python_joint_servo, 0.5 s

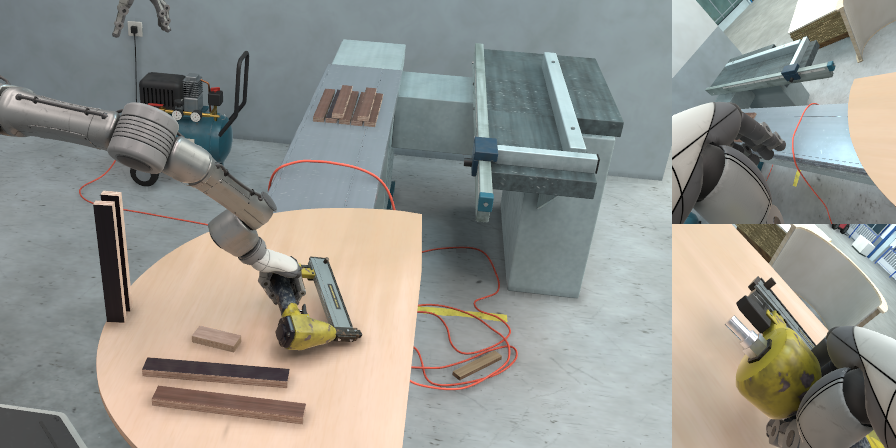R joints 69 78 -109 83 -136 24 -94, 593 -556 928, 1 -1 -100, 92 -38 2, 0, tips 17 41 131, 24 60 134, 5 52 130, -11 63 129. L joints 107 41 -59 98 -102 101 -103, 543 -28 1415, 0 0 -100, -100 0 0, 104, tips 9 10 133, 25 -112 135, 6 -113 135, -11 -113 131. Torso joints 885. Camera -252 -1804 1986, 54 68 -49, 80 -60 4
right.servo_j([1.199, 1.369, -1.910, 1.451, -2.367, 0.419, -1.645])
right.gripper.move(0.000)
right.move_thumb(0.017, 0.041, 0.131)
right.move_index(0.024, 0.060, 0.134)
right.move_middle(0.005, 0.052, 0.130)
right.move_ring(-0.011, 0.063, 0.129)
left.servo_j([1.870, 0.708, -1.033, 1.702, -1.783, 1.759, -1.791])
left.gripper.move(0.104)
left.move_thumb(0.009, 0.010, 0.133)
left.move_index(0.025, -0.112, 0.135)
left.move_middle(0.006, -0.113, 0.135)
left.move_ring(-0.011, -0.113, 0.131)
torso.move(0.885)

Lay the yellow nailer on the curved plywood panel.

right.servo_j([1.117, 1.331, -1.847, 1.454, -2.469, 0.453, -1.561])
right.gripper.move(0.027)
right.move_thumb(0.015, 0.026, 0.133)
right.move_index(0.024, 0.077, 0.134)
right.move_middle(0.006, 0.070, 0.133)
right.move_ring(-0.011, 0.077, 0.131)
left.servo_j([1.871, 0.709, -1.033, 1.704, -1.783, 1.760, -1.789])
